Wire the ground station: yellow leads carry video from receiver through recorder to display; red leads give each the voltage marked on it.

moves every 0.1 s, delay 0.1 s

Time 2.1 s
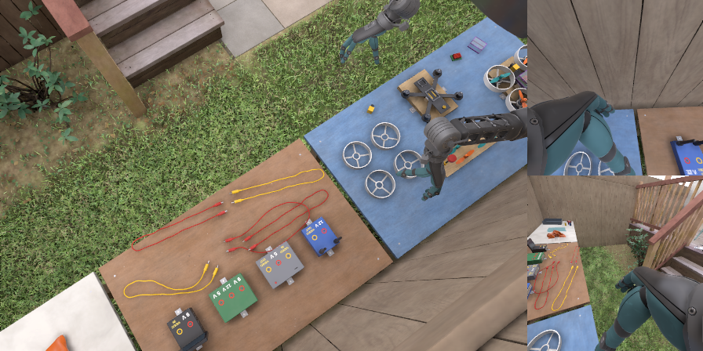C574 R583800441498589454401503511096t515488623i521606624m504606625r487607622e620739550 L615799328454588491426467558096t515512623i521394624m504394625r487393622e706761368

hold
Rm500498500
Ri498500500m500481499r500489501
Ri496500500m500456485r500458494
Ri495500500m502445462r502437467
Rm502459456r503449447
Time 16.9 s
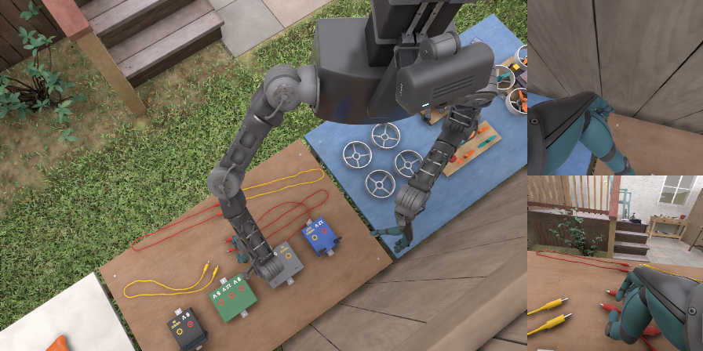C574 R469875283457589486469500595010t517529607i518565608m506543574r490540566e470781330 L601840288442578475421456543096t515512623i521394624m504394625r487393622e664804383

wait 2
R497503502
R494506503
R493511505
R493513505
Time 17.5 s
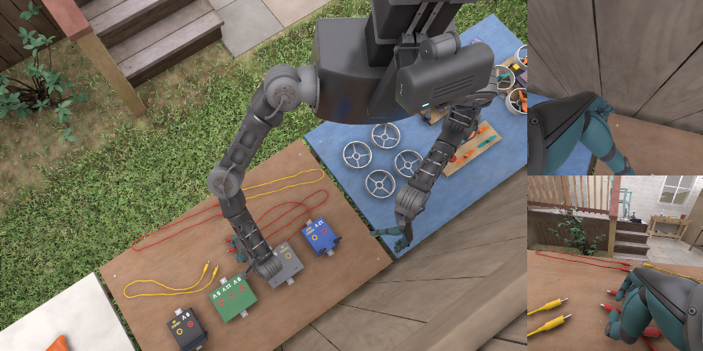C574 R468876284457589486469500595010t517529607i518565608m506543574r490540566e470781330 L601840288442578475421456543096t515512623i521394624m504394625r487393622e664804383

R495515504
R496515502
R499513501
R500510501
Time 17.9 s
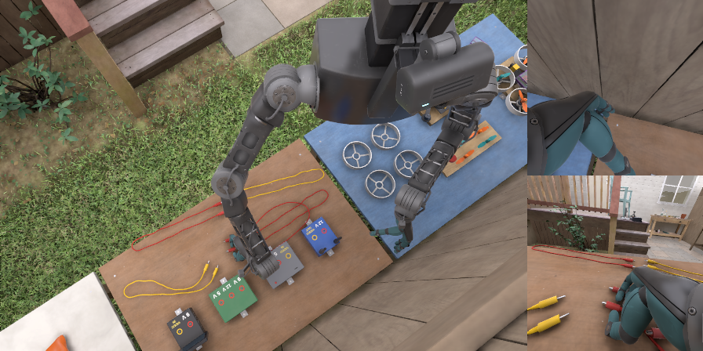C574 R466883285457589486469500595010t517529607i518565608m506543574r490540566e472783331 L601840288442578475421456543096t515512623i521394624m504394625r487393622e664804383

R500507500
R500505500
hold
hold
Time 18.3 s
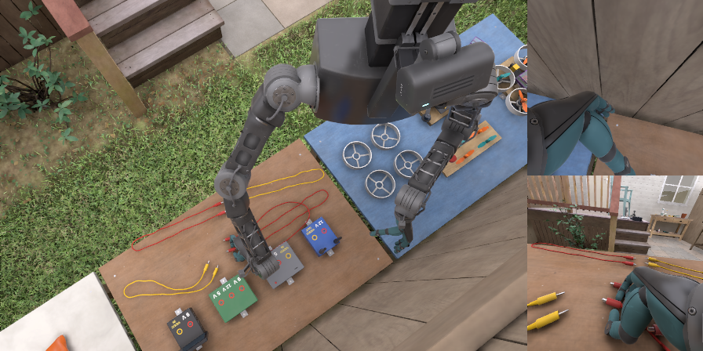C574 R466884285457589486469500595009t518531605i518565607m506543574r490540566e475784330 L601840288442578475421456543096t515512623i521394624m504394625r487393622e664804383

Rt499498502
Ri499499501
hold
Rt499497502
hold
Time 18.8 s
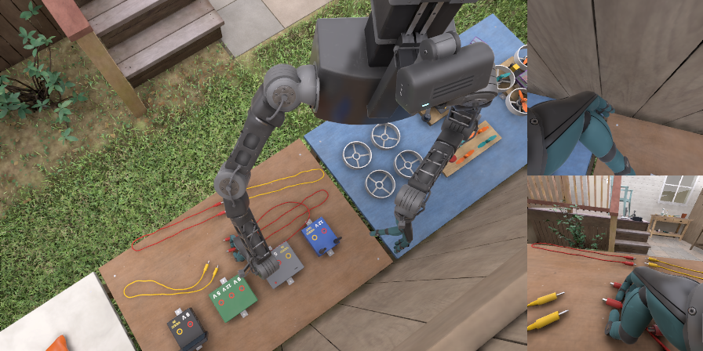C574 R466884285457589486469500595009t518530605i518565607m506543574r490540566e474784330 L600840288442578475422456543096t515512623i521394624m504394625r487393622e664804383

hold
Rt499497503
hold
R500504501t499503502i500495501
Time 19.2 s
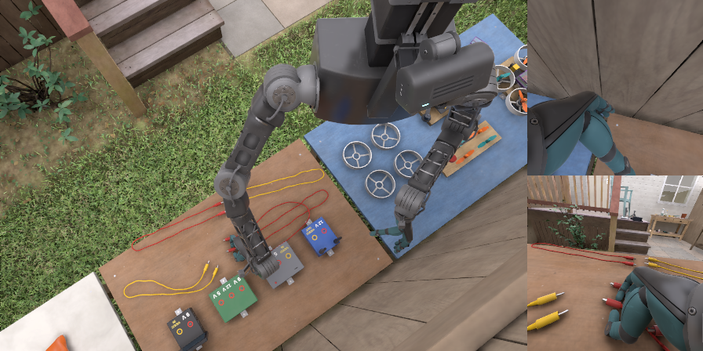C574 R466884285457589486469500595009t518530605i518565607m506543574r490540566e474784330 L600840288442578475422456543096t515512623i521394624m504394625r487393622e664804383

R500503501t500503501
hold
R499503502t500503500i501495500
Ri501495500
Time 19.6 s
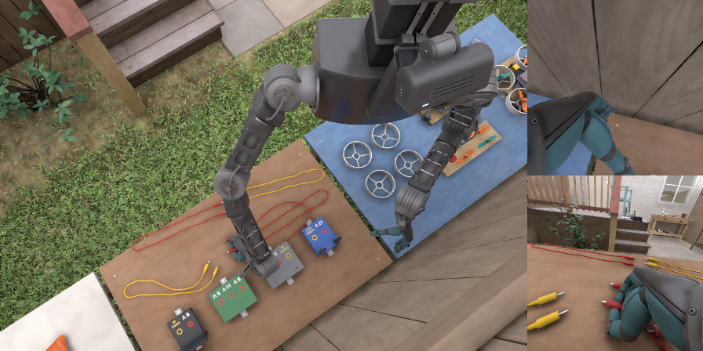C574 R466884285457589486469500595005t518532606i518560608m506543574r490540566e474784330 L601840288442578475421456543096t515512623i521394624m504394625r487393622e664804383

Rt499499500i500495500
R500502501t499499500i500499500
Rt500502499i500498498m500500498r500500498
Rm500500497r500500497
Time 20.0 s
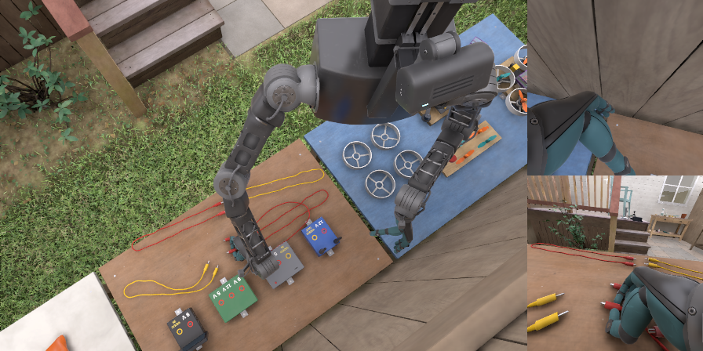C574 R465884285457589486469500595003t518532606i519557608m506543574r490540566e474784330 L600840288442578475422456543096t515512623i521394624m504394625r487393622e664804383

Rt500504499i501497499m500500497
Rm500500497r500500497
Rm500500497r500500497
hold
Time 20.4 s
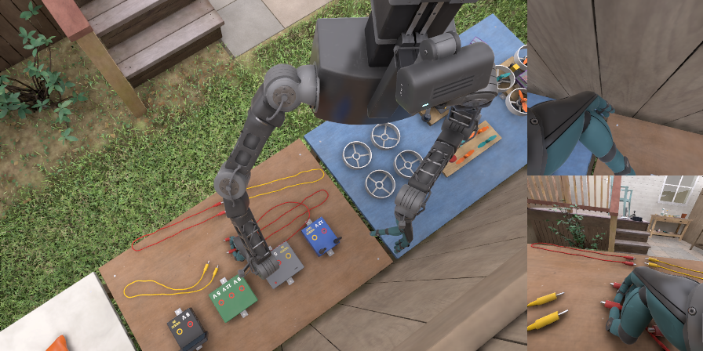C574 R466884285457589486469500595001t519534605i519557607m506543570r490540562e474784330 L601839288442578475421456543096t515512623i521394624m504394625r487393622e664804383

Rm500500497r500500497
hold
hold
R500501501m500501498r500501499
R500498501t500509496i501490495m500501499r500502500
